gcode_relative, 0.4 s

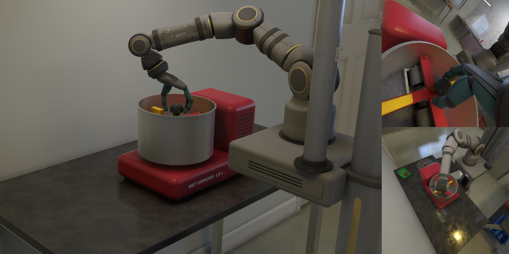R 454 101 232, -1 1 -100, -78 -63 0, 45, tips 13 10 104, 20 68 105, 6 68 105. Base. Camera -679 1227 731, 65 -69 -33, -72 -70 4

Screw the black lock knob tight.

G91 G1 X0.2 Y-0.6 Z0.5 A0.1 B-0.4 C47.4 S45.5
